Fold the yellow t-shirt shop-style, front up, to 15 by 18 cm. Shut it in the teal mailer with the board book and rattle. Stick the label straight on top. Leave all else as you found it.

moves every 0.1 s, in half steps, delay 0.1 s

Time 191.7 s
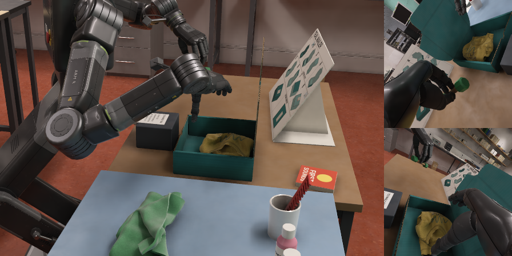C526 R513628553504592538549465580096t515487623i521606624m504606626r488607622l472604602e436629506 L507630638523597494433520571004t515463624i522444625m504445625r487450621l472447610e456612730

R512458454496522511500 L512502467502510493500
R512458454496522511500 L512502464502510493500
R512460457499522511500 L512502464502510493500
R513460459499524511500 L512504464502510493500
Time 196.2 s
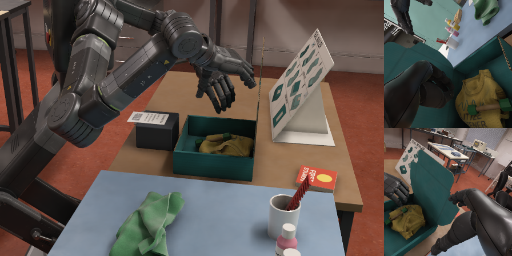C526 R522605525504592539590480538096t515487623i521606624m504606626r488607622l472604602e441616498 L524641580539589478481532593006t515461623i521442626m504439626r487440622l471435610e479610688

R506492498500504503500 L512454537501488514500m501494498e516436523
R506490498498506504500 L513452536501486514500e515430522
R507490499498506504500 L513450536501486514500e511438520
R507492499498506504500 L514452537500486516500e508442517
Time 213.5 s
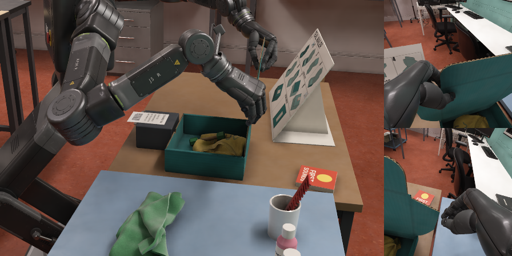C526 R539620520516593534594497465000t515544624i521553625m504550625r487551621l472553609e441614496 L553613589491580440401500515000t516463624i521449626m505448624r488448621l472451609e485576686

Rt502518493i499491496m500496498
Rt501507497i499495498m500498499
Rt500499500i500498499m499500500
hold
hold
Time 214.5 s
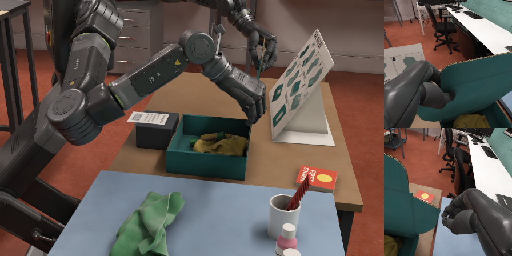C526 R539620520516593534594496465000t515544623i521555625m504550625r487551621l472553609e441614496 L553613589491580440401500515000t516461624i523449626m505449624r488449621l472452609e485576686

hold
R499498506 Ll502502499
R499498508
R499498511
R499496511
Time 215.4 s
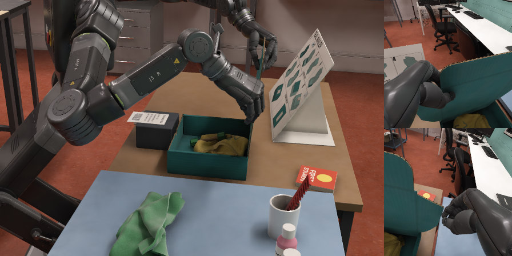C526 R538620523517592535594496465000t515544623i521555626m504550625r487551621l472553609e440615497 L553613589491580440401500515000t516462624i521449626m505449624r488449621l472451609e485576686

R486496508500498497500
R486498508
R486498508502498499500
R486498508500498497500
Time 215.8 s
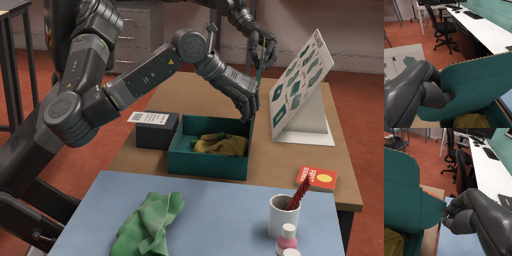C526 R535620524517592535594495466000t515544623i521555625m504550625r487551621l472553609e438616498 L553612589491580440401500515000t516462624i521449626m505449624r488449621l472452609e485576686

R488498510500498497500t500503499
R488496510500498497500i500497499
R489496509503498497500e488502504
R489498512
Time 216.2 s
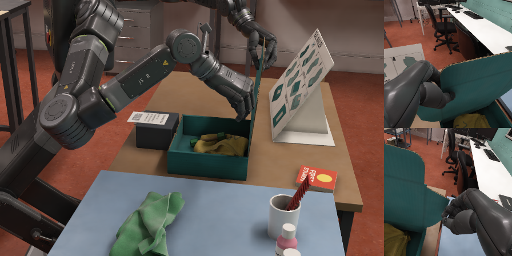C526 R533619526519591536594493468000t515544623i521555625m504550625r487551621l472553609e435618499 L553613589491580440401500515000t516462624i521449626m505449624r488449621l472452609e485576686

R490498513502498499500
R492498512500498497500
R493498508 Lt502476489m500505497l500502499
R495498507
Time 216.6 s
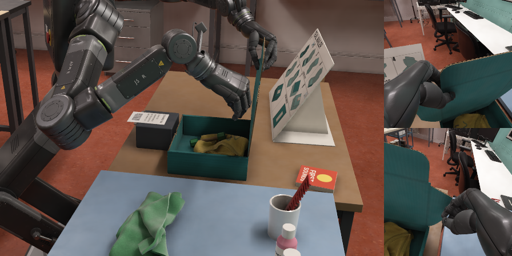C526 R531619528520591537595492469000t515544623i522555625m504550625r487551621l472553609e433619500 L553613589491580440401500515000t516462624i521449626m505449624r488449621l472452609e485576686

R497498505500498500500
hold
hold
hold
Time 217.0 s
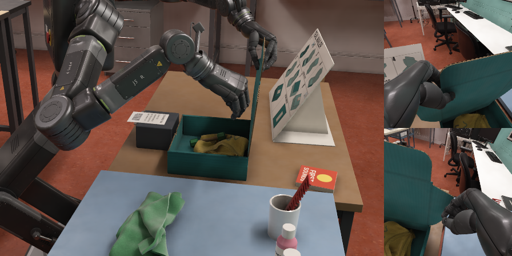C526 R530619529520591537595492470000t515544623i522555625m504550625r487551621l472553609e433619500 L553613589491580440401500515000t515462624i521449626m504449623r488449621l471452609e485576685

R499492496501500502500t500501500i499499500m500501500r500502500l500501500
R498488488503498500500t500491501i500506500m500509500r500510501l499507501
R501484482504496502500t500481501i500514500m500517500r500517501l499516500
R502480478505494503500t500478501i500514500m500520500r500519500l500518500
R505476478505492503500i500513500l501511499
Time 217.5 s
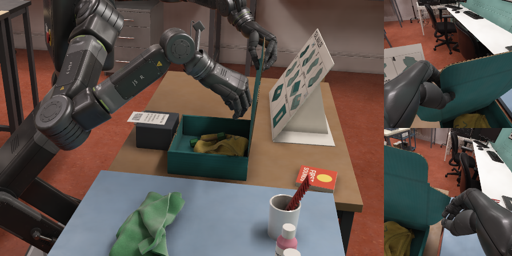C526 R530618526519590539595493471006t515537624i521559625m504558625r487559622l471560610e433619500 L553613589491580440401500515000t515462624i521449626m504449623r488449621l471452609e485576686

R509474480505492503500l501508499
R513470484507492505500m500503500 Lt502476490l502502499
R517466489509492505500m500501500
R522468490509492505500
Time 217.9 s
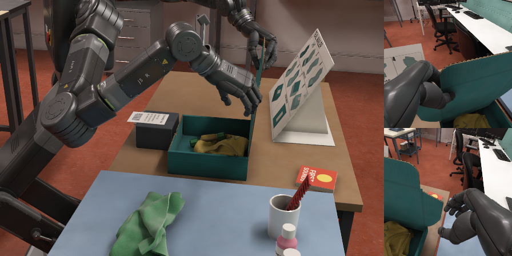C526 R532613522513589544597497476035t515522625i521572625m504572625r487572622l472574609e438616498 L553613589491580440401500515000t515462624i521449626m504449623r488449621l471452609e485576686

R527472491509494505500
R529482497508494507500
R529492505505494506500
R531498513504494505500
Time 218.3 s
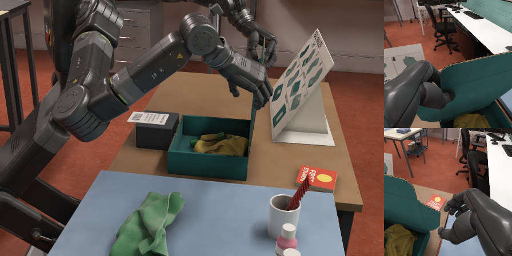C526 R537607520507586551598503481036t515521625i521572625m504572625r487572622l472575609e446610495 L553613589491580440401500515000t515462624i521449626m504449623r488449621l472452609e485576686

R532500521503496503500
R523504525
R510508525501498502500
R503514523
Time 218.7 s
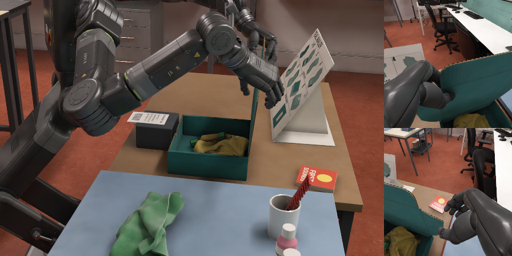C526 R543608523503585553599507484036t515521625i521572625m504572625r487572622l472575609e451606494 L553613589491580440401500515000t515462624i521449626m504449623r488449621l472452609e485576686

R500522523e489500499
R498528520
R498530517
R498526514
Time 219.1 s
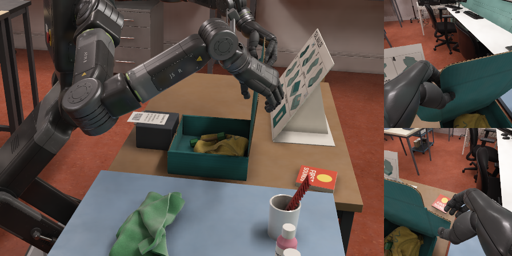C526 R544613528502585553599507485036t515521625i521572625m504572625r487572622l472575609e450606494 L553613589491580440401500515000t515462624i521449626m504449623r488449621l472452609e485576686

R499520511
R498510507
hold
hold
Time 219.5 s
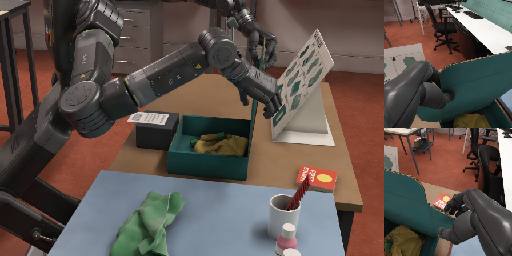C526 R544617530502585553599507485036t515521625i521572625m504572625r487572622l472575609e448608494 L553613589491580440401500515000t515462624i521449626m504449623r488449621l472452609e485576686

hold
Rt500506500i500495500m500495500r500495500l500494500
hold
Rt500506500i500495500m500495500r500495500l500494500
Rt500505500i500495500m500495500r500495500l501495500
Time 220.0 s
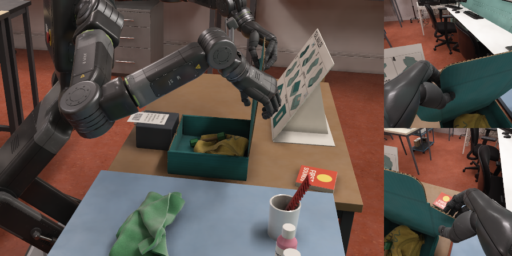C526 R544617530502585553599507485027t515526625i521568625m504568625r487568622l472570609e448608494 L553613589491580440401500515000t515462624i521449626m504449623r488449621l472452609e485576686

Rt500505500i500495500m500495500r500495500l500495500
Rt500505500i500495500m500495500r500495500l500495500
Rt500505500i500494500m500495500r500495500l500496500
Rt500505500i500495500m500495500r500495500l500495500
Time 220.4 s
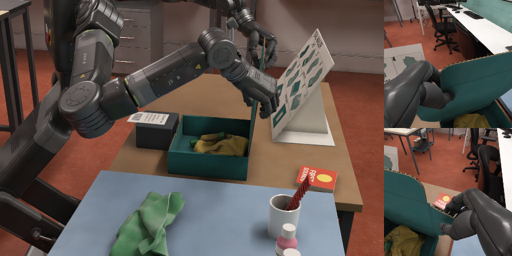C526 R544617530502585553599507485016t515532625i521563626m504562625r487563622l472564609e448608494 L553613589491580440401500515000t515462624i521449626m504449623r488449621l472452609e485576686

Rt500505500i500494500m500495500r500495500l500495500
Rt500505500i500494500m500495500r500495500l500496500
Rt500505500i500494500m500495500r500495500l500495500
Rt500505500i500494500m500495500r500495500l501495500
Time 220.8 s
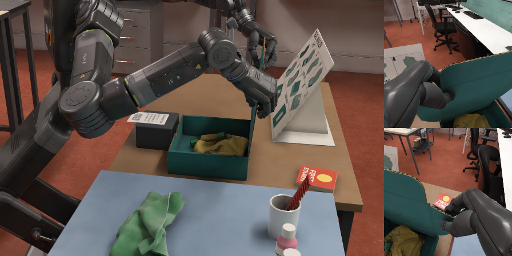C526 R544617530502585553599507485004t515537625i521556626m504556625r487557622l472558609e448608494 L553613589491580440401500515000t515462624i521449626m504449623r488449621l472452609e485576686

Rt500505500i500498500m500495500r500495500l501495500
Rt500510496i499494497m500498498r500494500l501495500
Rt502519491i499490495m500497497r501496499
Rt503526487i498486493m500495496r501496498l500498500
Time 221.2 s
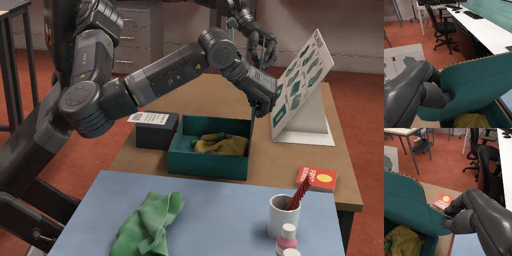C526 R544617530502585553599507485000t515539625i521553626m504554625r487552623l473552609e448608494 L553613589491580440401500515000t515462624i521449626m504449623r488449621l472452609e485576686

Ri499487494r501495498
Rr501496498l500499500
Ri500486494
R498498501500502500500r501495498
R497498503500506500500r501496498
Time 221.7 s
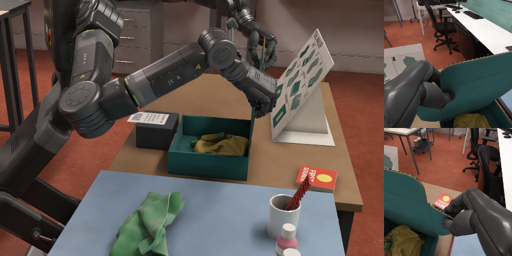C526 R544617530502585553599507485000t516540624i522553625m504553624r488552622l473550609e448608494 L553613589491580440401500515000t515462624i521449626m504449623r488449621l472452609e485576686

R494496502501510502500
R493496503501514502500
R491496505501520502500
R490498503503524503500
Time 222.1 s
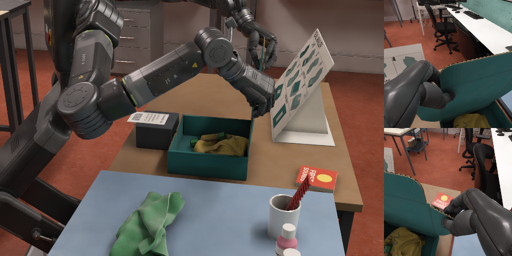C526 R543617530507584553597508475000t516540624i522553625m504553624r488553622l473550609e446609495 L553613589491580440401500515000t515462624i521449626m504449623r488449621l472452609e485576686

R488498504501524504500
R488496504500524503500
R489496506501526502500
R489496506501526502500
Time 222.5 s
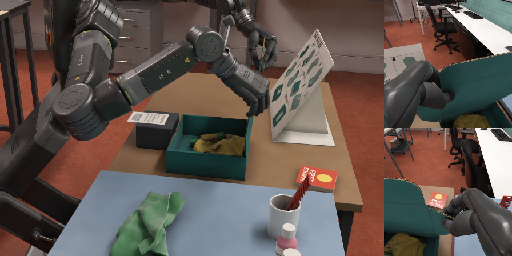C526 R541617530513584552592509461000t516540624i522552625m504554624r488554622l473550609e444610495 L553613589491580440401500515000t515462624i521449626m504449623r488449621l472452609e485576686

R489496506501526502500i497488495m501495498
R489496509501526502500
R489498509500526500500
R489498509500526500500
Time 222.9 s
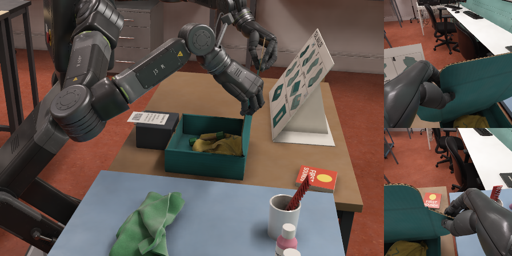C526 R539617531522584549583510445000t514540624i520552625m504554625r487555623l473550609e443611495 L553613589491580440401500516000t515462624i520450626m504449623r488449621l472451609e485576686

R492498509501526502500e499492496
R492498509501526502500
R492498512500526500500
R492498512502526499500t504525489i501489495r501492496
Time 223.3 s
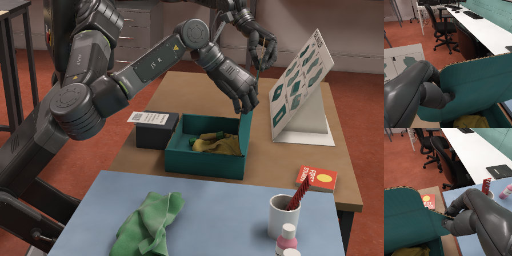C526 R538617532531584544571510431000t514540624i519552625m504554625r487555623l473550609e443610495 L553613589491580440401500516000t515462624i520450626m504449623r488449621l472451609e485576686

R493498513503526500500
R493498513501526502500
R493498513500524500500r501494497
R493498513500524500500
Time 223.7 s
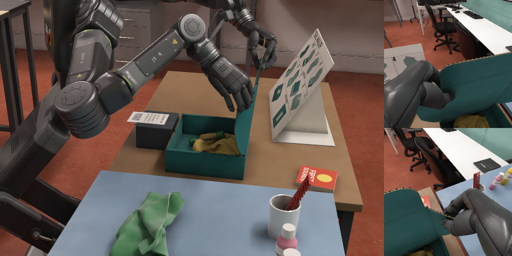C526 R537617534538584538558510419000t515540624i522552625m504554625r487554622l473550609e445608494 L553613589491580440401500515000t515462624i520450626m504449623r488449621l472451609e485576686

R494498512501522502500
R497498513501518502500
R498498510500512500500
R499498508502506499500
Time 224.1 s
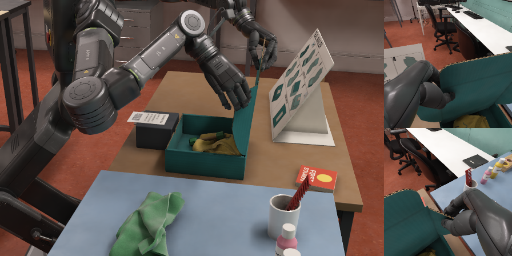C526 R536617535543584532545510411000t515540624i522552625m504554625r488554621l473550609e450605493 L553613589491580440401500515000t515462624i520450626m504449623r488449621l471451609e485576686

hold
hold
R500498503500500500500
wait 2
R499498506501504502500t504522491i498489496m500496498r500496498
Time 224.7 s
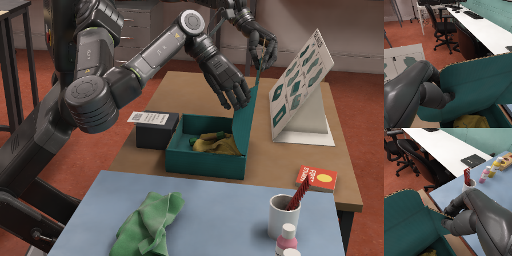C526 R536617535544584531544510411000t515540624i522553625m504554625r488554621l473550609e451605493 L553612589491580440401500515000t515462624i520450626m504449623r488449621l471451609e485576686

R498498510501508502500t504520492i498490496
R497498513500510500500t504518493i499491497m500496499
R497498515500514500500t504517493m500496499
R498498517500518500500t503516494r501497499
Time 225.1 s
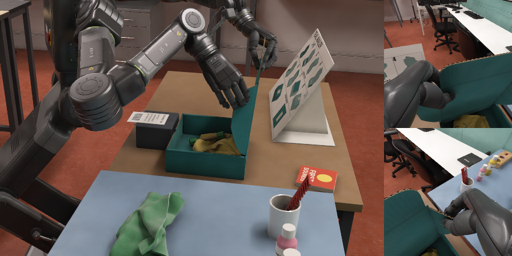C526 R535617536546584528538510408000t515541624i521553626m504554625r487554621l473550609e453603493 L553613589491580440401500515000t515462624i520450626m504449623r488449621l471451609e485576686

R499498518501518502500e535462495
R499498518501518502500t503515494
R499498518501518502500
R501498520501518502500
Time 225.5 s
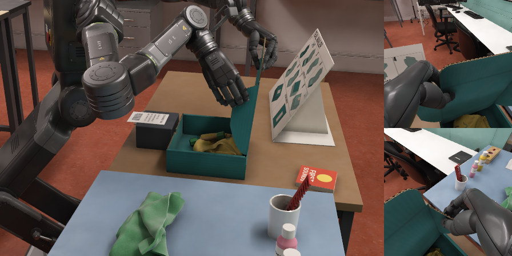C526 R535617539549584522525511404000t516541624i522554626m504554625r488553621l473550609e460596492 L553613589491580440401500515000t515462624i520449626m504449623r488449621l471452609e485576686

R502498522500518500500m500497499 Lt502476490i499513494m500504498l503503499
R502498522500516500500t502514495
R503498520501512502500i498489496r500501500
R505498522501512502500t501514495 Li500515494
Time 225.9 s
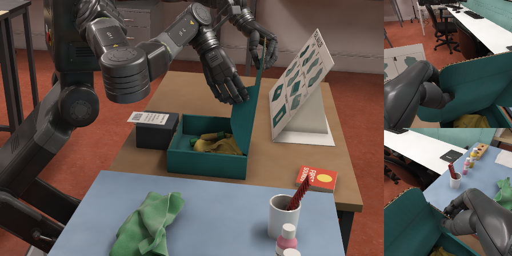C526 R536617542552584516512511401000t517541624i522555627m504554625r488552620l473550609e469588493 L554613590491580440401500515000t514462624i519449626m504449623r488449621l471452609e485576686

R506500521498512501500
R506500521498508501500
R508500519501506502500 Lt504477490i501517493l504502499
R508500517501504502500t500512495i500487495
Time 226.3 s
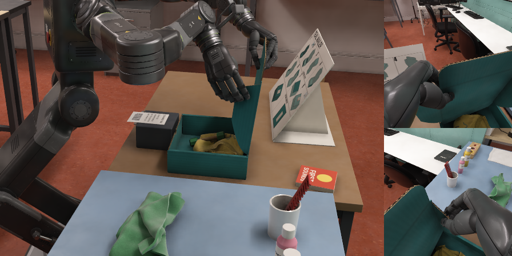C526 R537616544553584510504510401000t517542624i520558627m504554625r488553620l473550609e477579496 L554612590491580440401500515000t513462624i518449626m504449623r488449621l471452609e485576686

R508502517501502502500
R508502517501500502500 Li499514494m500503498l502502499
R507502515t498511496
R506502511503498500500
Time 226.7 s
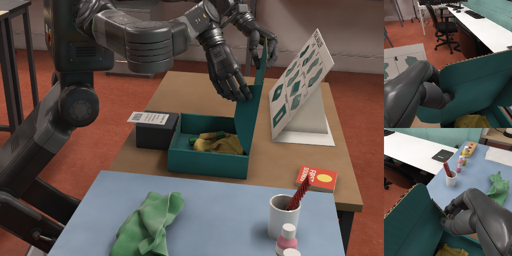C526 R538617546553585508500510400000t518543624i521559627m504554626r488553620l473550609e481574498 L554613590491580441401500515000t514462624i520449626m504449623r488450620l472453609e485576686

Rt496510496 Li500516493m501503499l502501499
hold
hold
Li496510496l500501500
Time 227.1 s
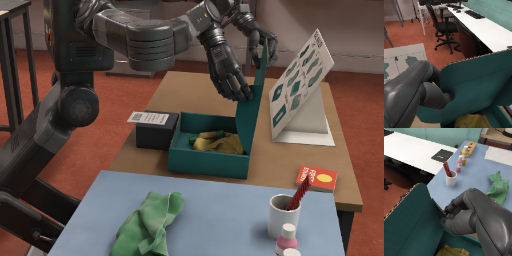C526 R539617546553585508499510401000t518542624i521560627m504555626r488553620l473550609e482573498 L554613590491580441401500514000t516462624i525449626m504449623r488450620l473453608e485575686

Rt498500499i500493498m500499500 Li495508497m500503498l499500500
Rt500493500i500499500m500500501
Rt500490502i500499500m500499500 Lt503477491i497513495m500504498
Rt501487503i500499500m500500499 Li497515494l501502499
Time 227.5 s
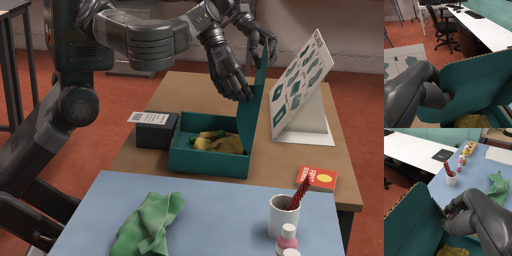C526 R539616546553584509500510401004t518539624i521562628m504555626r488553620l473550609e482573498 L554612590491580440401500515000t515461624i523448626m504449623r488449621l472452608e485575686

Rt500487502m500500499
Rt499490501
Rt498493499i500498499
Rt497492499 Li498516493r500502499l500501500
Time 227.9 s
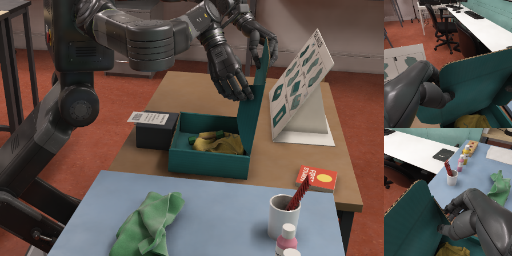C526 R539617547553584509500511401019t518525626i521563628m504555625r488553620l473550609e481573498 L554612590491580440401500515000t515461624i521448626m504449623r488449621l472453608e485575686

Rt498492499i500498499
Rt498491500i500499500 Lt504478491i499517493
Rt499494500 Lt506478491i502520492
Rm500499500
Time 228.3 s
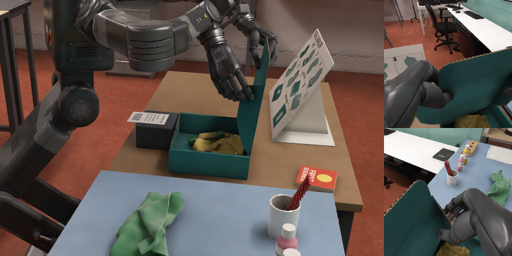C526 R539617547553584509500511401031t515515625i522565628m504556626r488553620l473550609e481573498 L554612590491580440401500515000t515461624i523448626m504449623r488450620l472453609e485575686

Li497514494r500501500
Ri500498500 L496500498500500500500
L496498498
Ri500498500
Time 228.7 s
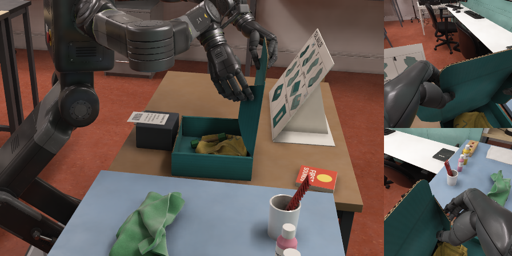C526 R539617547553584509500511401032t515514625i522565628m503556626r488553620l473550609e481573498 L553613589491580440401500515000t515461624i522448626m504449623r487450621l472453609e485575686

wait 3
R499498506i500498500
hold
R501500507
R502500509 Lr501502499l499500500
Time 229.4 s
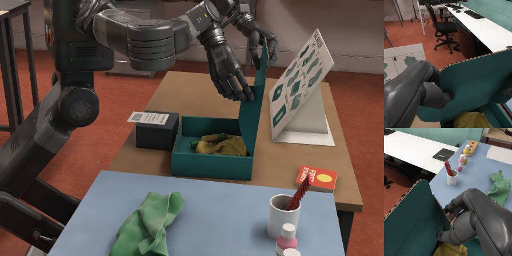C526 R539617547553584509500511401033t515513625i522566629m503556626r488553620l473550609e482573499 L553613589491580440401500515000t515461624i522448626m504449624r487450621l472453609e485575685

R500500510
R500500510m500499500
R500500510
Rm500501500
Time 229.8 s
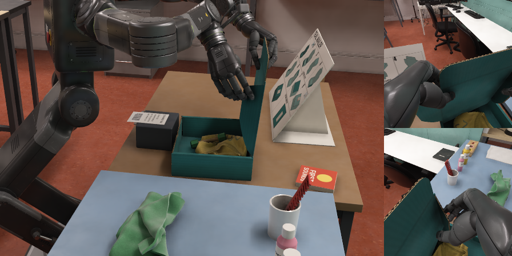C526 R539617548553584509500511401033t515513625i522568629m503556626r488553620l473550609e483571500 L553613589491580440401500515000t515461624i522448626m504449624r488450620l472452609e485575685

Ri500499500m500499499
hold
Ri500499500
hold
Ri500499500
R497498497500496503500
R495496484498490504500i500499500m500499500
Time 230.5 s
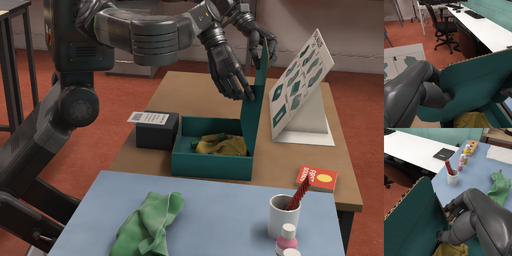C526 R539617548553584509500511401034t515513625i522569629m503556626r488553620l473550609e483571500 L553613589491580440401500515000t515461624i522448626m504449624r488450620l472452609e485575685

R492488471499482506500t500499500i500501500m500501500r500501500l500501500 Li497515494l501501500
R489480468498476507500t500498500i500502500m500502500r500502500l500502500
R489468470495470509500t500497500i500504500m500503500r500503500l500503500
R491456479492468509500t500496500i499505500m500503500r500504500l500504500 Lt504478491i499517493l501500500
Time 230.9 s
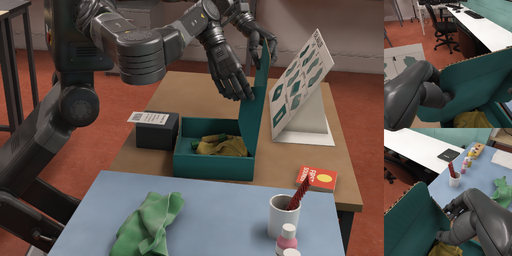C526 R538615543548587514511510401035t515513625i522569629m503558626r488554620l473551609e475581495 L553613589491580440401500515000t515461624i520448626m504449624r488450620l472452609e485575685

R495454484491468508500t500495499i499508498m500513499r500510500l500510500
R496462483489466506500t500494499i499511498m500521499r500515501l500520500
R497474480489466506500t500491499i499509497m501523498r500519501l500528501 Li495512495l499500500
R495482478491466505500i500512497m501516499r500521501l500519501 Lt501477490i494510496
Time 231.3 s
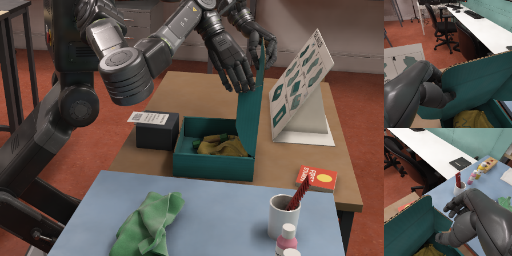C526 R537607539539590519534506406049t515508625i521574628m503570626r488564621l472561609e468590493 L553613589491580440401500515000t518462625i526450626m504449623r488450620l473452609e485575685

R497486477490466503500t500497500i500508498m501507500r500514501l501513500
R498488478491466502500t500502500i501505499m500501500r500509500l500507499e463536499 Li496514494
R498490478491466502500t500504500i500501500
R497490477490464503500t500505500 Lt501479491i497516493l501500500
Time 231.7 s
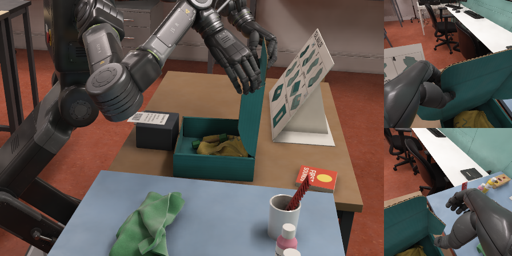C526 R536604534531592522555501417068t515502624i521585625m504585625r488583622l473584610e462598493 L553613589491580440401500515000t517461624i523448626m504449624r488450620l472452609e485575685

R500492477491464502500t500505500
R501492479493466503500t500504500
R500494477493466503500t500503500 Lt500477490i493511495
R498496478491466502500
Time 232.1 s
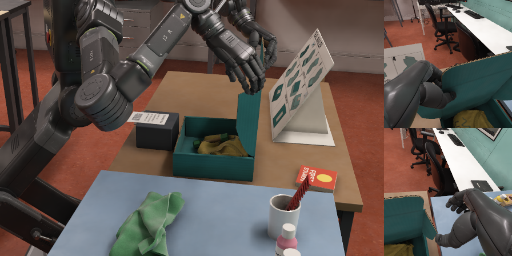C526 R536603529523595523575498434062t515508624i521585626m504584625r488585622l472586609e457604494 L553613589491580440401500515000t518462625i527450626m504450623r488450620l473452609e485575685

R500500477490464500500
R502502478490466500500 Lt501478491i497515494l501501499
R504508476493466501500
R506512475493466501500
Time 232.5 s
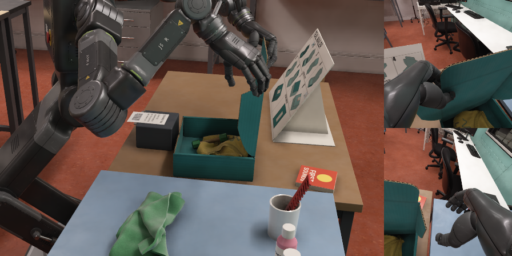C526 R536603524516596522589496454061t515509624i521585626m504584625r488585622l472586609e453608495 L553613589491580440401500515000t516461624i523448626m504449623r488450620l472452609e485575685

R507516474492466499500
R508518475492466499500e486506501
R510522477492464499500
R511524478492464499500
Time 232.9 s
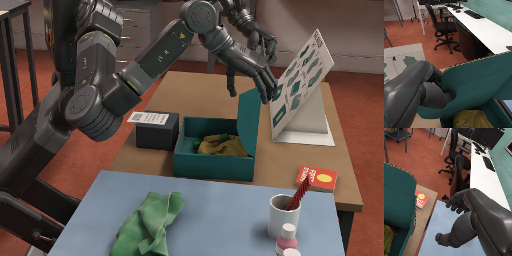C526 R538607518511597520597494478061t515509624i521585626m504584625r488585622l472586609e451611496 L553613589491580440401500515000t517462625i527450626m504450623r488450620l473452609e485575685

R513524482492466499500
R516522485490466500500 Li492514494r500502499l502500500
R517522489490466500500
R518524493490466498500
